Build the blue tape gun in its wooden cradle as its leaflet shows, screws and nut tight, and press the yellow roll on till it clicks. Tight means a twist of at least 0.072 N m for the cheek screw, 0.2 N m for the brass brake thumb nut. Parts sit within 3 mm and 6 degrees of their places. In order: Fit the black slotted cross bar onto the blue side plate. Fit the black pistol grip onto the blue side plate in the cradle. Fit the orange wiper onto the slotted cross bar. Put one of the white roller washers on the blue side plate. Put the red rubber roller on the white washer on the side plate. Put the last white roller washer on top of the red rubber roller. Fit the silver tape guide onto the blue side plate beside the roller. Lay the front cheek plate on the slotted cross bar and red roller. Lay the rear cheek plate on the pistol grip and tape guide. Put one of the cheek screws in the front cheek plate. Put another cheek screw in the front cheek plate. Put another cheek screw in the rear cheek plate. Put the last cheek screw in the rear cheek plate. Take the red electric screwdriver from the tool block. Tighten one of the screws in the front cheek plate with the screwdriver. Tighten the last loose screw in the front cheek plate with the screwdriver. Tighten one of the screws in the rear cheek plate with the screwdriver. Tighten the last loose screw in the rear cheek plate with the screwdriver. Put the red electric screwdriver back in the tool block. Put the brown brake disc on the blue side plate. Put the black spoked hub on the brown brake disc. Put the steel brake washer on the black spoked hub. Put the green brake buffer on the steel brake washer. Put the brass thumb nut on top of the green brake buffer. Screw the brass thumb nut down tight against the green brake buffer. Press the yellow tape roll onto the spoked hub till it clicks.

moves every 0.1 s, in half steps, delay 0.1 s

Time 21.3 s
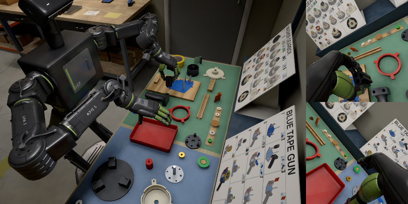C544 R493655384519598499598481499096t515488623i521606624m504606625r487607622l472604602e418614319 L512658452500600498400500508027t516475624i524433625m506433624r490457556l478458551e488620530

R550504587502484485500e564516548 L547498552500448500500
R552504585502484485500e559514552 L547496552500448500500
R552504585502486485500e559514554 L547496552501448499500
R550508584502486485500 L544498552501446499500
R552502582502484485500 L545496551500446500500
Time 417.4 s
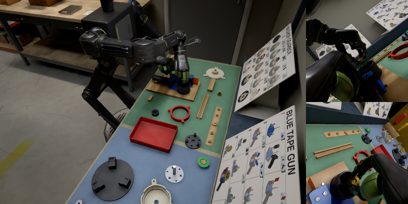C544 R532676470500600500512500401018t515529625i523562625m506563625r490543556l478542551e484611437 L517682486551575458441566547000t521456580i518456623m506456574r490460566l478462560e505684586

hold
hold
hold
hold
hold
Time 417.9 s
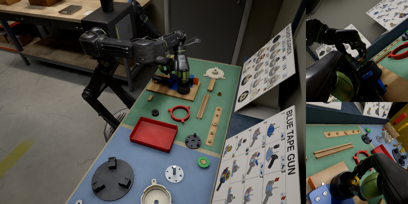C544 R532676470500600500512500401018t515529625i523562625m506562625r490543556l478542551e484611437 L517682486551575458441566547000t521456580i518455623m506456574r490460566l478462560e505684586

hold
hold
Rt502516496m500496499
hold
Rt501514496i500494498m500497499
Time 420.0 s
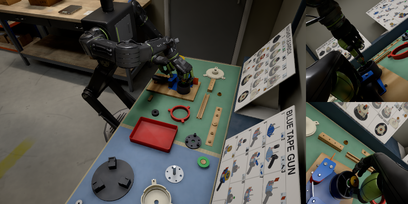C544 R532676470499600499592500462032t515523624i524570625m506570625r490541565l478539559e469604421 L517682486551575459441566547000t521456580i518456623m506456574r490460566l478462560e505684586

R499500499501404501500l501500500
R500498500501420499500e462496475
R500498500503430500500
R500498500501434501500
R500498500500438500500
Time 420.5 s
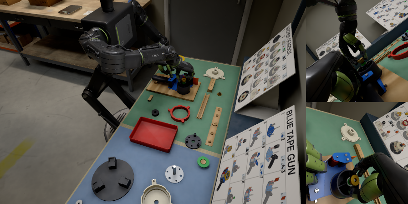C544 R532676470499600499592501540032t515523624i524570625m506570625r490540566l479539560e457603412 L517682486551575459441566547000t521456580i518456623m506456574r490460566l478462560e505684586

R500498500501440499500e498538491
R500500500501438499500e503568492
R499500501500430500500e511588498
R499500501501418501500e529586514
R499500501501410501500
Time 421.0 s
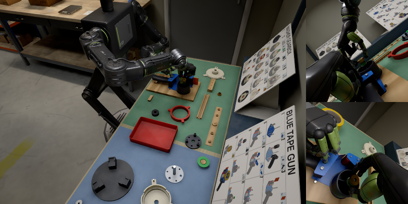C544 R532675470500600500552500585032t515523624i524570625m506570625r490540566l479539560e457616410 L517682486551575459441566547000t521456580i518456623m506456574r490460566l478462560e505684586

R499498501500400500500
R500496503500398500500
R500498503499414501500
R499498501499438501500t500504500i500495500m500496500
R499498501497468500500
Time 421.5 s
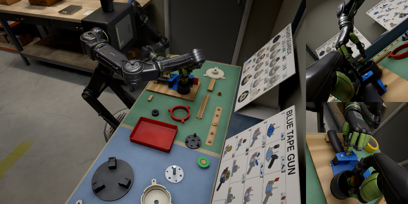C544 R532675470500600501471499596032t515523624i524570625m506570625r490540566l479539560e472626422 L517682486551575459441566547000t521456580i518456623m506456574r490460566l478462560e505685586

Rt500504500i500495500m500496500
Rt500504500i500495500m500496500
R499500499500500500500i500495500m500496500
Rt500499500i500494500m500496501
Rt500501500i499498499m501500500
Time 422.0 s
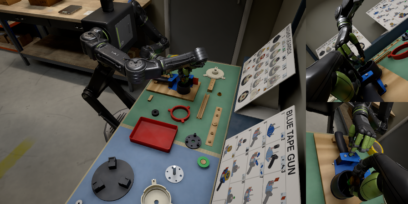C544 R532675470500600500463500593021t515528624i524563626m506564625r490540566l479539560e475626425 L517682486551575459441566547000t521456580i518456623m506456574r490460566l478462560e505685586

Rt501507498i499496498m500498498r500500499l500500499
Rt501514497i499495498m500496498r500500497l500500497
Rt501514496i499493498m500494498
R500498500500510500500i498492498m500494498r500500497l501500497
R499498501500536500500m500493498r500500497e475498474
R499500501499564499500r500500497l501501498
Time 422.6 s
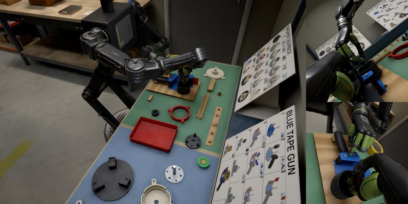C544 R532675470500600500465500594018t515530624i524563626m506564625r490540563l479539556e474626424 L517682486551575459441566547000t521456580i518456623m506456574r490460566l478462560e505685586

R500500500499590499500t502513497r500500497l500500498e437492444
R499500499499602499500
R499500499500596497500r500501497l500500498e438466454
R501500499500586497500
R501500499501580499500
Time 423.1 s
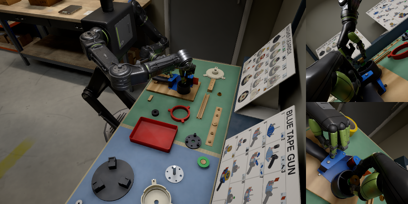C544 R532675470500600499542501591018t514530624i524562626m507564625r491540559l479540553e459622411 L517682486551575459441566547000t521456580i518456623m506456574r490460566l478462560e505684586

R501500499500572500500m499494497r499501499l500501499e479462489
R500500497499568499500e494456500
R500500500499568499500
R500498500500570500500i499491497m500495498r500502499l500501499e508480506
R501498499500574500500
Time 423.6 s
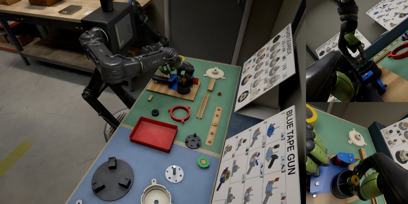C544 R532676470500600500590500545018t515530624i524562626m506563624r490541557l478541552e455612409 L517682486551575459441566547000t521456580i518456623m506456574r490460566l478462560e505684586

R501498499499580499500
R501498499499594499500e550500533
R501498499499606499500
R501498499499610499500e574504560
R501498499499610499500
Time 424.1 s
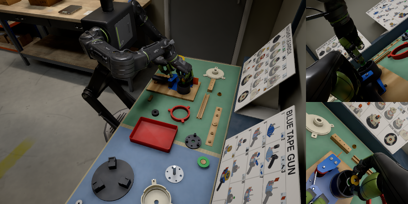C544 R532676470500600500594501465018t515530624i525562625m506562624r490543556l478542551e466611416 L517682486551575459441566547000t521456580i518456623m506456574r490460566l478462560e505684586

R501496499499612499500e569508572
R500498500500606500500t502514496i498494498e562478579
R500496500499586501500e544466565
R499496499499562501500t504515495
R499496499500532500500e513498521
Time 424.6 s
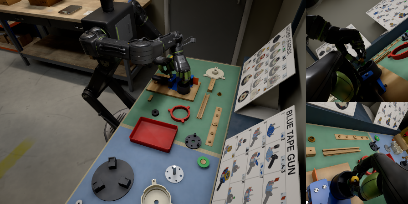C544 R532676470500600500526500403018t514529624i524561625m506562624r490543556l478542551e482609435 L517682486551575458441566547000t521456580i518456623m506456574r490460566l478462560e505684586

R499498499500510500500
hold
R499496499
hold
hold
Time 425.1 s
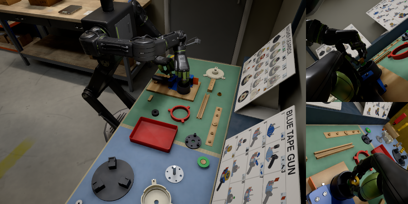C544 R532676470500600499512499401018t514529624i524561625m506562624r490543556l478542551e484609438 L517682486551575458441566547000t521456580i518456623m506456574r490460566l478462560e504684586

hold
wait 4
Rt502509498i499496499m500498499
Rt500502500i500499500m500499500
Rt500498500i500502500m500502500
Rt500497500i500504500m500504500
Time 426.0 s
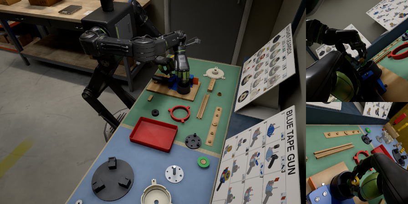C544 R532676470500600499512499401019t514528624i524562625m506563625r490543556l478542551e484609438 L517682486551575458441566547000t521456580i518456623m506456574r490460566l478462560e504684586

Rt501495500i500508500m500507500r500499501l500499501
Rt501495500r500499502
Rt501498500r500498506l501498505
Rr500499504l501499503
R499500501500490500500l501498504
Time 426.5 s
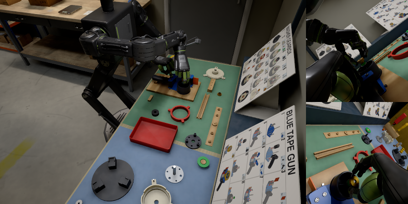C544 R532675470500600500512500401033t515522624i524570625m506570625r490541559l478540553e484609437 L517682486551575458441566547000t521456580i518456623m506456574r490460566l478462560e505684586

R499500501500464500500r500500502l501498503
R499498499500436500500
R499498499501414501500r500500502l500500502e459476451
R497500500501402501500r500500502
R497498500500398500500r500500502
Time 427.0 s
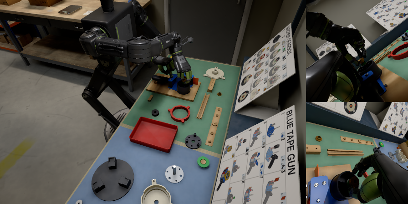C544 R532676470500600500560500420032t515523624i524570625m506570625r490541563l479538558e475605427 L517682486551575458441566547000t521456580i518456623m506456574r490460566l478462560e505684586

R497498500500398500500r500500502l500501501e433492437
R497500500501398501500
R499500501501402501500
R500500500503412500500e451498466
R500498500503420500500e466480482
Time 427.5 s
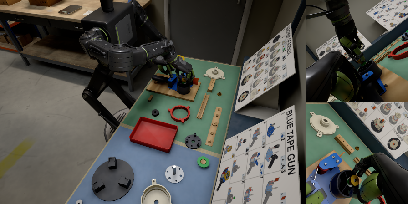C544 R532676470499600499600501493032t515523624i524570625m506570625r490541566l479539559e462605414 L517682486551575459441566547000t521456580i518456623m506456574r490460566l478462560e505684586

R500498500503428500500
R500498500500436500500
R501498499500440500500
R500498500500440500500e499546490
R499500501501434501500e499578487
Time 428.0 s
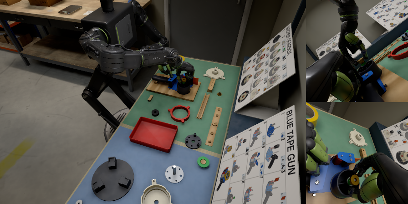C544 R532676470500600499583501556032t515523624i524570625m506570625r490541566l479539559e457603411 L517682486551575459441566547000t521456580i518456623m506456574r490460566l478462560e505684586

R499500501501428501500e510592496
R499500501501428499500e523582511
R499498501500434500500
R499500501500450500500t500505500i500495500m500496501
R500498503500474500500
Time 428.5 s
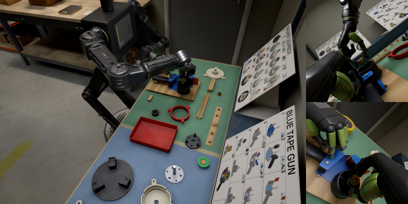C544 R532676470500600500534500594032t515523624i524570625m506570625r490541566l479539559e461623412 L517682486551575459441566547000t521456580i518456623m506456574r490460566l478462560e505684586

Rt500505500i500494500m500496500
Rt500504500i500494500m500494500
Rt500504500i500494500
Rt500501499i499498499m500499499
Rt501510497i499495498m500497498r500500499l500500499
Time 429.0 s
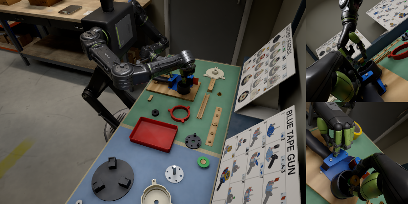C544 R532676470500600500523500597020t515528625i524563626m506564626r490541566l479539559e463624414 L517682486551575459441566547000t521456580i518456623m506456574r490460566l478462560e504684586

Rt501518494i498491497m500493496r500500497l501500497
R500498500500512500500t502521493i498489496m500490496
R500498500500538500500r500500497l501501497
R500498500499562499500r500500497e469468477
R499498499499570499500i498489497l500500498
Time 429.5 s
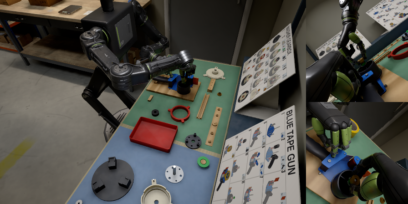C544 R532676470499600500535500594017t515531624i524562625m506563625r490541562l479539556e460623412 L517682486551575459441566547000t521456580i518456623m506456574r490460566l478462560e505684586

R499498499499570499500r500500497l500500498
R500498500499570499500e488460495
R500498500500568497500i498488496r500501497l500501498e497454503
R500498500501566499500
R500498500500566500500
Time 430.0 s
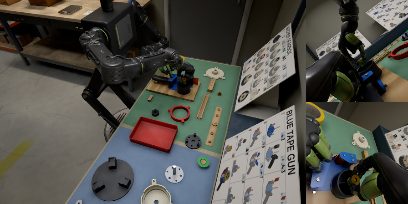C544 R532676470500600499585500553017t515531624i524562626m506563625r490541558l479540553e455612409 L517682486551575459441566547000t521456580i518456623m506456574r490460566l478462560e505684586

R500498500500574500500r499501498l500501499e525494516
R501496499499584499500
R501496499499592499500
R503496500500602497500e564500548
R501496499499602499500
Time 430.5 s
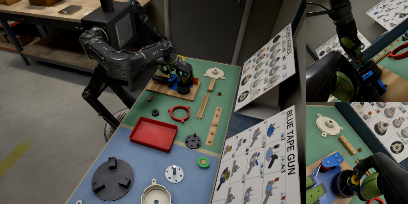C544 R532676470500600500599500484017t515531624i525562625m506562625r490542556l478541551e462610414 L517682486551575459441566547000t521456580i518456623m506456574r490460566l478462560e504684586

R501494499499586499500
R501496499500562500500e542500541
R501496499500534500500
hold
R499496499
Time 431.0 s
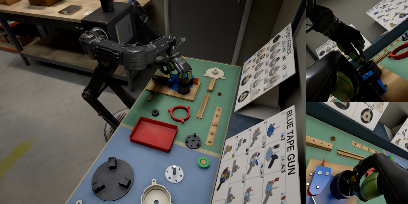C544 R532676470500600500567500426017t514530624i524561625m506562625r490542556l478541551e475611425 L517682486551575458441566547000t521456580i518456623m506456574r490460566l478462560e505684586

Rt504521493i498491497m500493497r500501500l500500499
hold
hold
hold
hold
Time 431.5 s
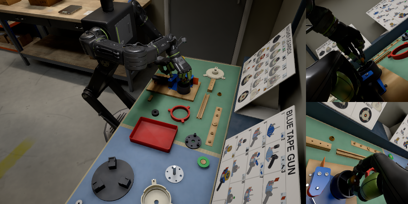C544 R532676470500600500566500425017t515530624i525561625m506562625r490543556l478541551e475611426 L517682486551575458441566547000t521456580i518456623m506456574r490460566l478462560e505684586

hold
hold
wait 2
Rt505521493i497490496
hold
hold
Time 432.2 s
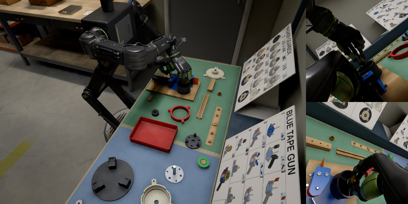C544 R532676470500600500566500425017t515530624i524561625m506562625r490543556l478541550e476611426 L517682486551575458441566547000t521456580i518456623m506456574r490460566l478462560e505684586

hold
hold
hold
hold
hold
hold
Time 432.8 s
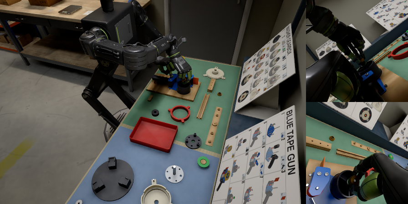C544 R532676470500600500566500425017t516530624i523562625m506562625r490543556l478541550e475611426 L517682486551575458441566547000t521456580i518456623m506456574r490460566l478462560e505684586

hold
hold
hold
hold
hold
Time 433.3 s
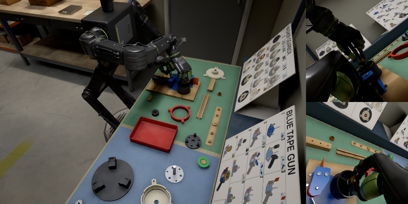C544 R532676470500600500566500425017t516530624i523562625m506562625r490543556l478541550e475611426 L517682486551575458441566547000t521456580i518456623m506456574r490460566l478462560e505684586

R500496500500510500500t502521493
R499496499500520500500t502523492i499488496m499492497
R499496499500522500500
R499496499500522500500t503524492
R500496500500524500500
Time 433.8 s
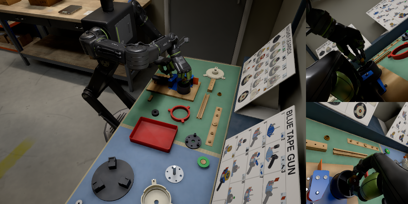C544 R532676470500600500556500417017t515530624i525561625m505561625r490543556l478541550e477612427 L517682486551575458441566547000t521456580i518456623m506456574r490460566l478462560e505684586

R500496500500524500500
R499496499500524500500
R499496499499524499500e514484522
R499496499499524499500e514470525
R499496499500524500500e511472522
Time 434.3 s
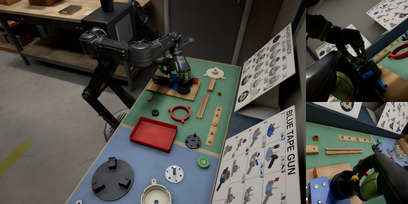C544 R532676471500600500537500407017t515530624i525561625m505562625r490543556l478541550e481612432 L517682486551575458441566547000t521456580i518456623m506456574r490460566l478462560e505684586

R499496499500524500500e510476520
R499496499500524500500
R499496499500524500500
R499496499500522500500
R499496499500514500500
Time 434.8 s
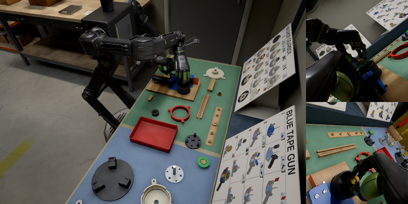C544 R532676471500600500516500401017t514530624i525561625m505562625r490543556l478541550e484608437 L517682486551575458441566547000t521456580i518456623m506456574r490460566l478462560e505684586

Rt506524491i497489496
hold
hold
Rt504519494i498491497m500494497
Rt501507498i499496499m500498499
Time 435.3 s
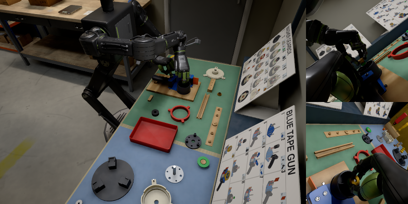C544 R532676471500600500512500401017t515530624i524561625m505562625r490543556l478541550e484608438 L517682486551575458441566547000t521456580i518456623m506456574r490460566l478462560e505684586

Rt500499500i500501500m500501500
Rt500497500i500503500m500503500
Rt500496500i500505500m500505500
Rt500495500i500507500m500507500r500500503l500499501
Rm501505500r500500504l501498505
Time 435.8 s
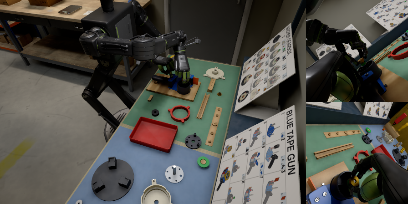C544 R532676470500600500512500401026t515525624i524566625m505566625r490543556l478541551e484608438 L517682486551575458441566547000t521456580i518456623m506456574r490460566l478462560e505684586

Rt500498500r500499504l501499504
R497498500500496500500i499501500r500498506l501499506
R499498501500472500500
R500498500500442500500r500498503l500500504e478480472
R499500499500416500500t500501500r500500502l500500502
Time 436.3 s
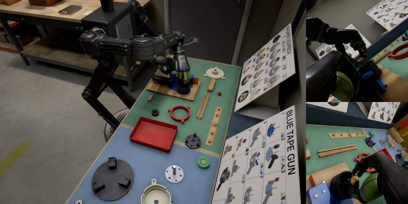C544 R532676470500600500526500404033t515523624i524570625m506570625r490541564l479539558e483608436 L517682486551575458441566547000t521456580i518456623m506456574r490460566l478462560e505684586

R499498499501398501500r500500502
R497498500501390501500r500500501e433486428
R497498500500390500500
R497500500500392500500
R497500500501396501500e434500449
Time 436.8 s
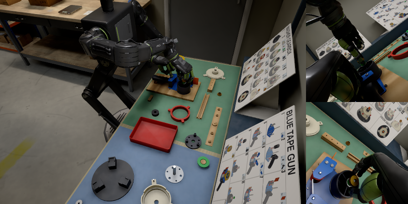C544 R532676470499600499594500467032t515524624i523570625m506570625r490540566l478539560e469603420 L517682486551575459441566547000t521456580i518456623m506456574r490460566l478462560e505684586

R499498501503410500500e451486469
R500498500501426499500
R501498499500436500500e483486493
R499500499501440501500
R500496500503442500500
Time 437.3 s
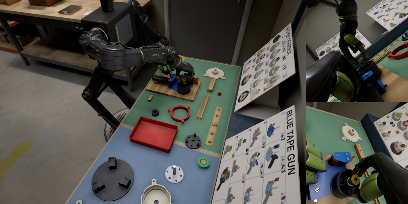C544 R532676470500600499591501540032t515524624i523570625m506570625r490540566l478539560e457601412 L517682486551575459441566547000t521456580i518456623m506456574r490460566l478462560e505684586

R501498501501442499500e497548487
R501498501500442500500e502576487
R497500500500442500500e503578492
R497500500500440500500
R499500501500444500500t500505500i500496500m500496500
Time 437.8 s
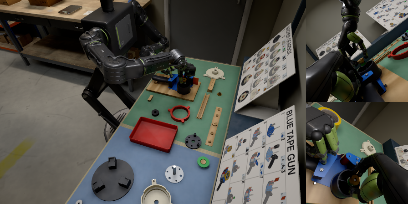C544 R532676470500600500558500582032t515524624i523570625m506570625r490540566l478539560e457614410 L517682486551575459441566547000t521456580i518456623m506456574r490460566l478462560e505684586

R500498503500466500500
R499498501500488500500t500505500i500496500m500496500
Rt500504500i500496500m500496500
Rt500504500i500496500m500496500
Rt500499500i500495500m500501500
